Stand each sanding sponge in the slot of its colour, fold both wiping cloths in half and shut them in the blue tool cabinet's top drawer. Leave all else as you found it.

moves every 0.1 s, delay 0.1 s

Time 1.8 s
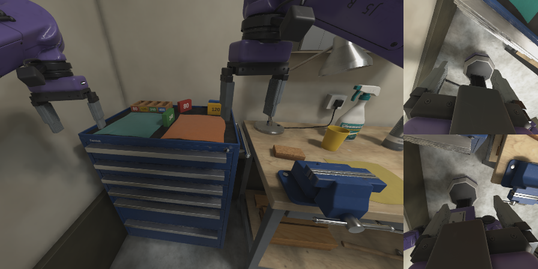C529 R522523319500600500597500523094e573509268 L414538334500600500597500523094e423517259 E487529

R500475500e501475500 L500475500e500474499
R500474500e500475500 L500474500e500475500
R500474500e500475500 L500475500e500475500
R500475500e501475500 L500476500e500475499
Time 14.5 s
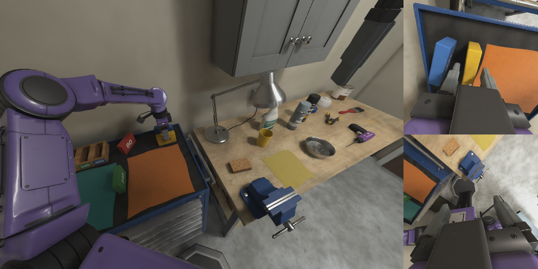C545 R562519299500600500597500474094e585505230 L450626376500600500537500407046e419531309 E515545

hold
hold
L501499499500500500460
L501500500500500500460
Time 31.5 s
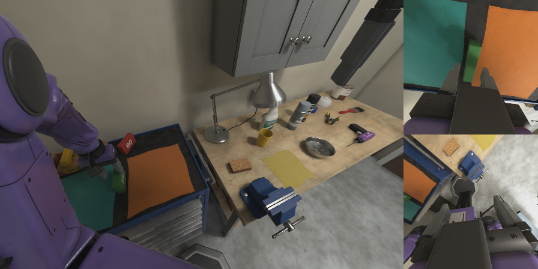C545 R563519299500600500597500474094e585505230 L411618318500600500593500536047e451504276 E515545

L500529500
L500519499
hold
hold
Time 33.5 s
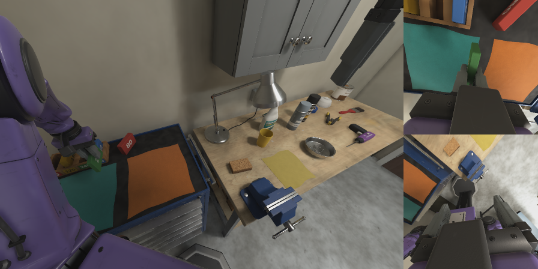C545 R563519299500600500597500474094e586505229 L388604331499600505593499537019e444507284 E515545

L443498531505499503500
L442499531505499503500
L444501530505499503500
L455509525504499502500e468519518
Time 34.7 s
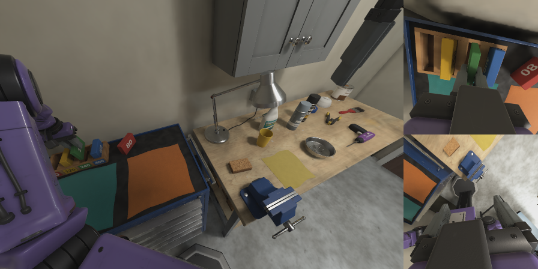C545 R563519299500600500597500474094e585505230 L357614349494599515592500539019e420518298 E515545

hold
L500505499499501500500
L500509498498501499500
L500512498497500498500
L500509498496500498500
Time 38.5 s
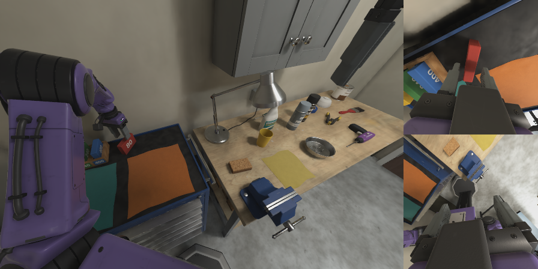C545 R562519299500600500597500474094e585505230 L400618367500600500598500480047e437521304 E515545

L500531499
L500529499e501511510
L501519499
hold
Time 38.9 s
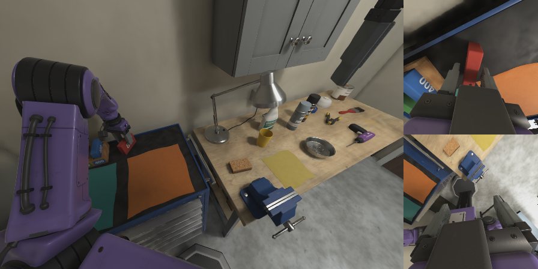C545 R562519299500600500597500474094e586505230 L400628367500600499598500480047e437525308 E515545

hold
L500499499501500500460
L500500500500500500460
L499500500500500500460
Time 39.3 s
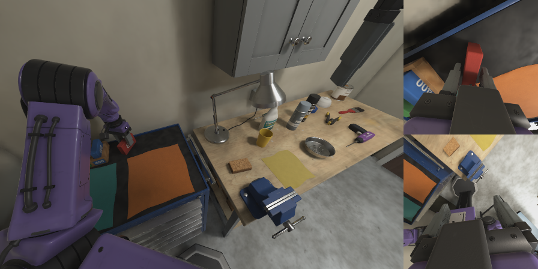C545 R562519299500600500597500474094e585505230 L400628367500600500598500480029e437525308 E515545

L500501501500500500490
L500497500500500500490
L500483500500500500490
L500464500500500500490
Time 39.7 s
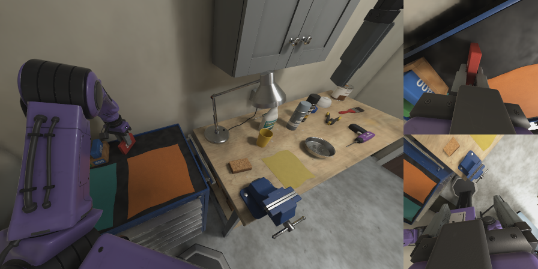C545 R563519299500600500597500474094e586505230 L400626367500600500598500480020e437525307 E515545

L499447500501499500490
L495442497501498500490
L478454490501494500491e496484482
L460472482502491500500e487490487
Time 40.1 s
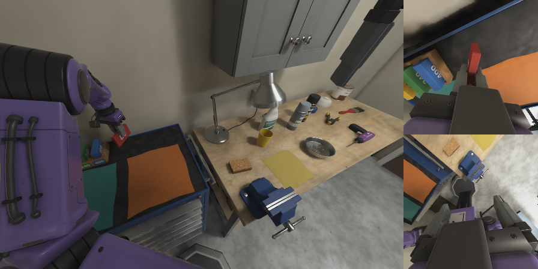C545 R562519299500600500597500474094e585505230 L398607366500600501599500483019e437517300 E515545

L445489477503487500500
L440497475503486500500
L439499474503485501500
L440498474504485501500
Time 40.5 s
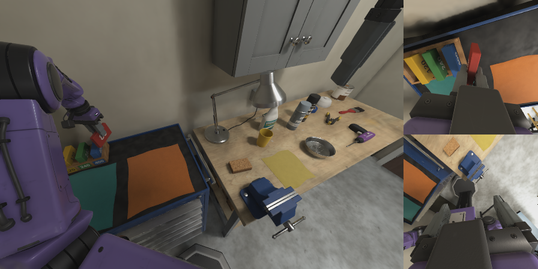C545 R563519299500600500597500474094e586505230 L375604356499600505600500502019e429515296 E515545

L441498474504485501500
L441498474504486501500
L440499474504486501500e472506495
L440499474504486502500
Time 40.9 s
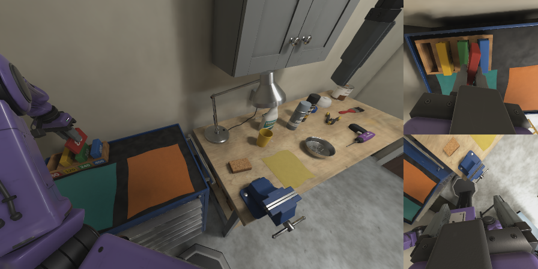C545 R563519299500600500597500474094e585505230 L355603348498600510598500518019e417517294 E515545

L440499474504485501500
L443500475504486501500
L453508480503488501500
L466517485502492501500
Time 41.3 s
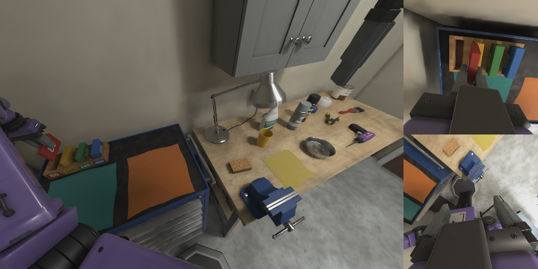C545 R563519299500600500597500474094e586505230 L334605339495599514593500536019e406521292 E515545

L482526492501495501500
L493528498
L500520500
L501509500
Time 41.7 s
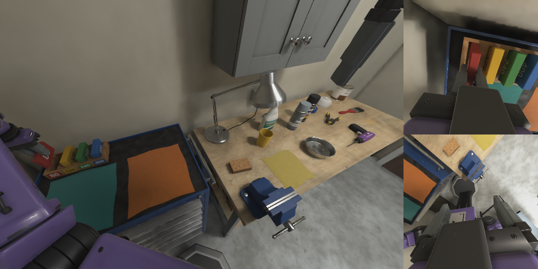C545 R563519299500600500597500474094e586505230 L330614337494599514592500539019e401525292 E515545

hold
hold
hold
L500505500
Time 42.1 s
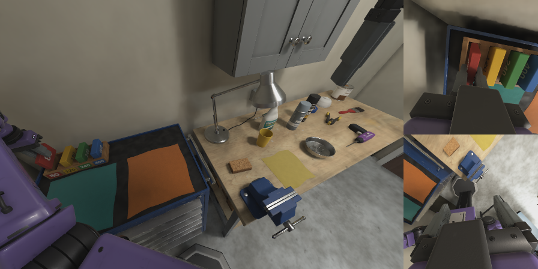C545 R563519299500600500597500474094e585505230 L330614337494599514592500539019e401525293 E515545

L500510501499501500500
L500512500497501499500
L500509499496500498500
L500507499494500497500
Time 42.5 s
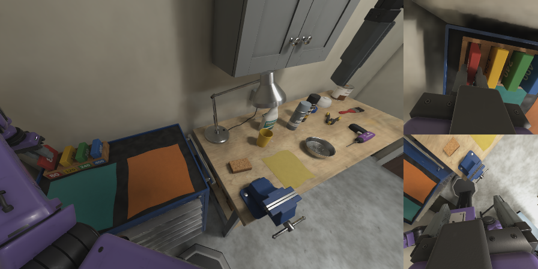C545 R563519299500600500597500474094e585505230 L330617337495599512592500538019e400527294 E515545

L501506499493500497500
L500510500493500497500
L500514502493500497500
L499517502494500498500
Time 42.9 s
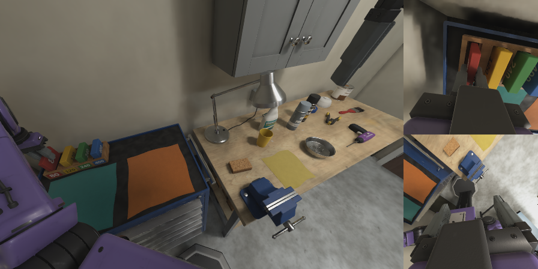C545 R563519299500600500597500474094e585505230 L330621337499600503592500538019e398532297 E515545

L499516502496500498500
L499511501
L500506501499500500527
L500502500
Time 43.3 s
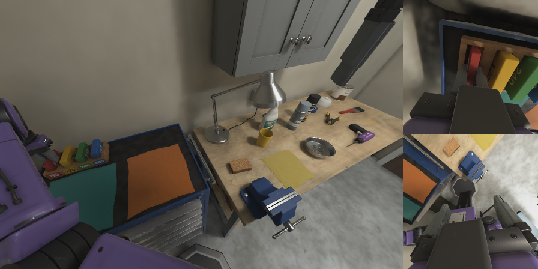C545 R563519299500600500597500474094e586505230 L330625338501600499592500538036e396537299 E515545

L500501500
hold
hold
hold
R484511502497494504472 L500482500
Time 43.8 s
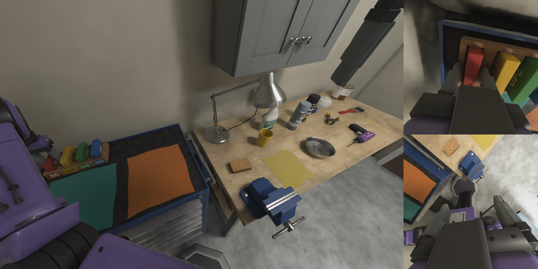C545 R563519299500600500597500474094e585505230 L330626338500600499592500538046e396537299 E515545

R468523504494487509460 L502465500
R450536506492480515460e515512526 L510454503500504500500e515477495
R442542505491477519487e518517532 L520458506500509500500e520475496
R437544503491475523500e518520536 L531471510500514500500e524476498
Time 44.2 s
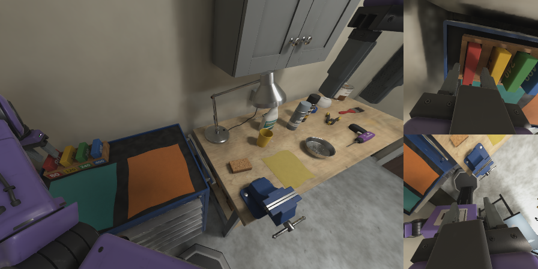C545 R550527301489599492599510490054e590509238 L332614338500600499593500536046e401530298 E515545

R435543501492475525500e515522536 L540486513500518499500e526479499
R435539499495476527500e514524534 L544497514500520499500
R435536497498477528500e513525533 L544501514500521499500
R437533497501479530500e512527531 L544501513500521500500
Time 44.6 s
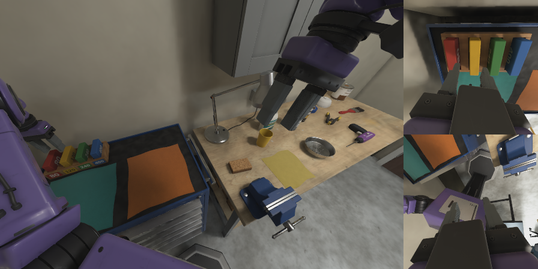C545 R524544301463589475588543521052e594517250 L348609343500600499599500511046e410523297 E515545

R438530496504480531500e511528530 L545501513500520500500
R440528497507483531500e509529529 L546501513500520500500
R441525498510485531500 L546501514499520499500
R442524500513487531500 L545501514499521499500
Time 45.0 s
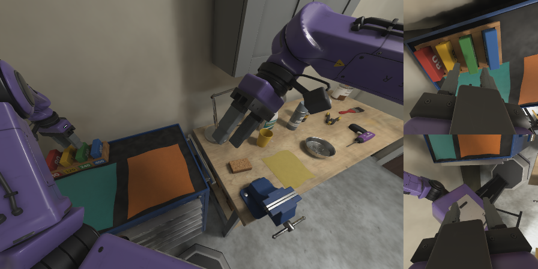C545 R504554300442575469564566540052e597527261 L362609348499600499599501489046e419518297 E515545

R444522501516489531500 L544502514500521499500
R447521502520492530500 L544502514500520499500
R450520503523495528500 L544501514500520499500
R455519505526497526500 L545501513500520500500
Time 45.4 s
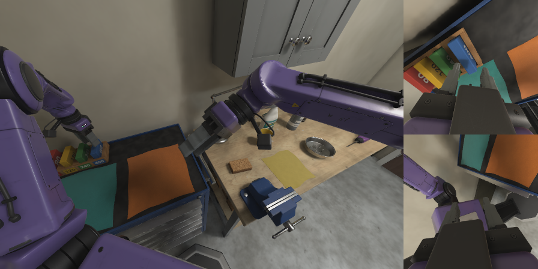C545 R482563301420553474527572565052e597538270 L380610354500600499592500460046e426515296 E515545

R459518506528499524500e499535520 L545501513500521500497
R464518508530502521500e500532516 L545501514500520500500
R468517509531504518500e498529514 L545501514500520499500
R474516510532505515500e497521510 L545501514500520499500
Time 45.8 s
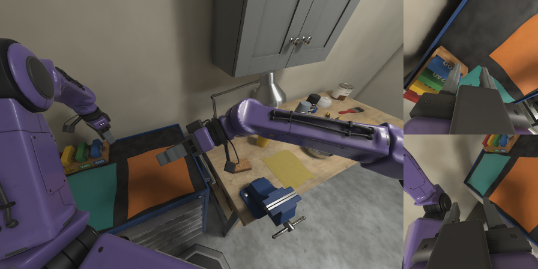C545 R470569303409539488511553584052e597549276 L394611358499600499580500441043e432514295 E515545

R478515511533507513500 L545501514500521499500
R485515513534509510500 L544502514500521499500
R491514516534510507500 L544502514500520500500
R498512520534512504500 L544502513500520500500
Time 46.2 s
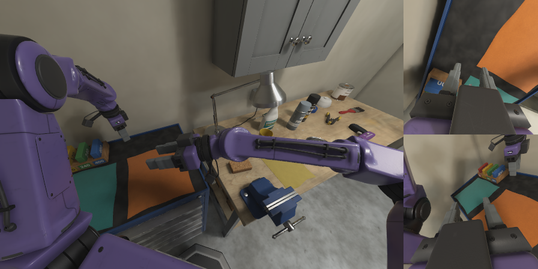C545 R462574308404525509513516598052e595552278 L411611363500600499562499422043e436514296 E515545

R504511524533514501500 L545501513500520499500e515502504
R512509528532517498500 L545501514501521499500
R520508533530520496500 L545501514501521499500
R527508537528523492500 L545502514500520500500
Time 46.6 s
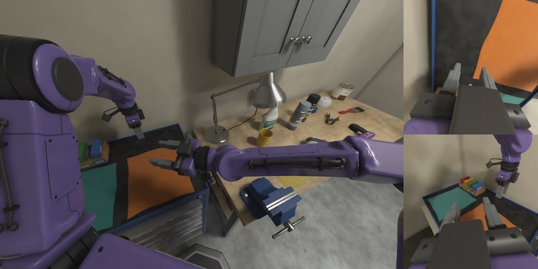C545 R464578316407516534530477593052e588536275 L427612368500600499540499408043e442515297 E515545

R533510539525524489500 L544501514500520500500
R538512539522525485500 L544501514500520499500
R542514537519525482500e458463479 L545501514500521499500
R545517533516525478500e454466477 L545501514500521499500
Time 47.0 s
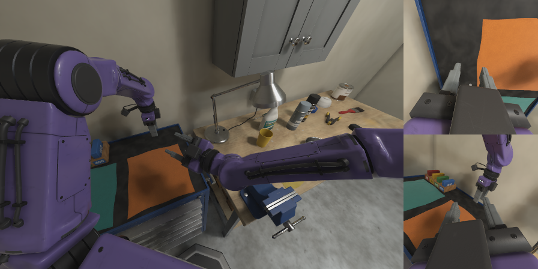C545 R476582330423513562547447570052e575520268 L443612373500600499515499401043e446518300 E515545

R547520529513524475500e451471476 L545502513500520500500
R548523524509523472500e447475475 L544502513501520500500
R549525519506521470500e454482478 L544501513501520499500
R549528513502519468500e468489485 L540501513501518499500
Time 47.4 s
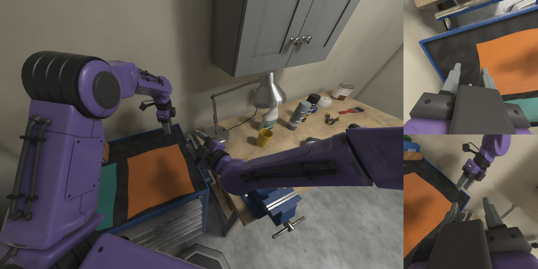C545 R494591340452524585541421545052e558511260 L462613378499600499486499401043e451522304 E515545

R547530507498516467500e481495491 L534501511500515499500
R544531502495513467500e485497494 L522501507500510500500
R541530498493510469500e484498495
R534525497494508473500e485499497
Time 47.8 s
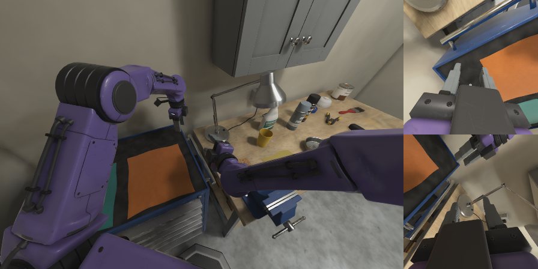C545 R508600342477538589518411543052e552510257 L470613381499600499472499404043e454526306 E515545

R525518497495506479500e488500499
R515511498496504487500e493501500
Re496500499
hold
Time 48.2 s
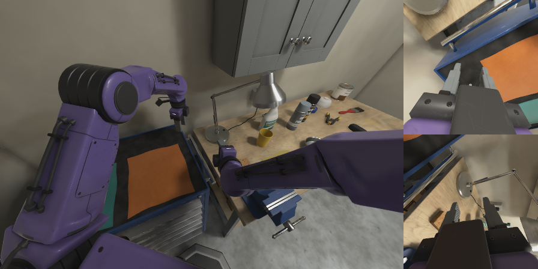C545 R517607341493547588500412548052e550510258 L471613381500600499472499404043e454526306 E515545

L501500500
hold
hold
B495500503
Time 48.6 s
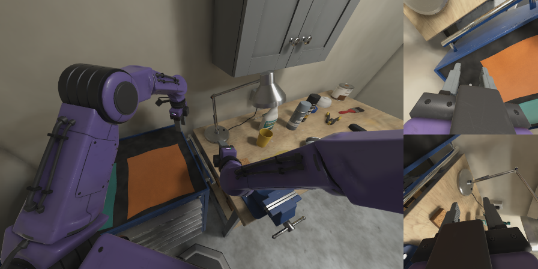C545 R517607341493548588499412548052e549510257 L471613381500600499472499404043e454526306 E515545

B487500507
B477500513
R499498496501500500500 B467499519
B458499525
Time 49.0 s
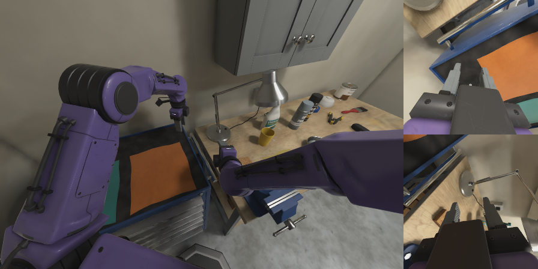C545 R517607341493548587500412548052e548510255 L471614381499600499472499404043e452526302 E515545

R498498496 L497498497 B450499528
B444498532
B438498536
R499499499 B433498538
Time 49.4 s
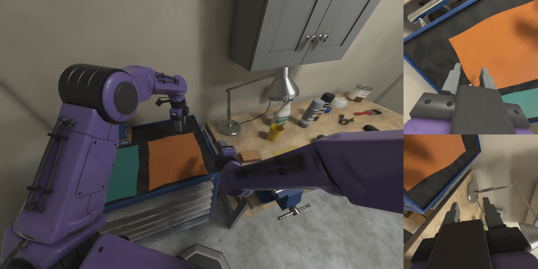C545 R517607341493548588500412548052e548510254 L470614381500600499472499404043e452526302 E515545

B430498539
B428497542
B428497542
B429497541
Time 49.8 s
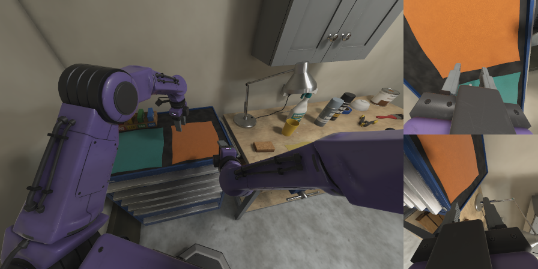C545 R517607341493547588500412548052e548510255 L471613381500600499472499404043e452526302 E515545

B431497539
L501500500 B434498536
B440498533
B446498531
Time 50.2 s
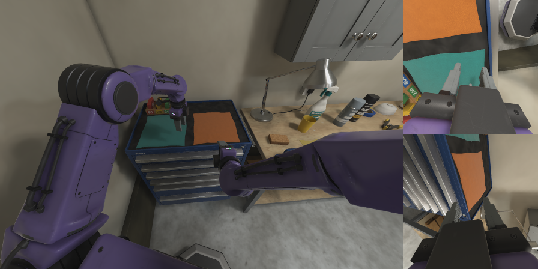C545 R517607341493547588500412547052e548510256 L471613381500600499472499404043e452526303 E515545

B454498527
B462499520
L502501502 B471499515
R503502502 B480499510
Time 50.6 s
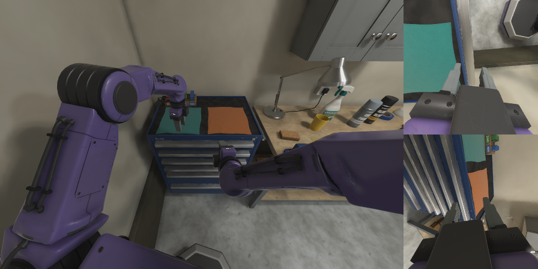C545 R517607341493547588499412547052e549510257 L471613381500600500472500404043e454526305 E515545

L503501502 B490500505
hold
hold
hold
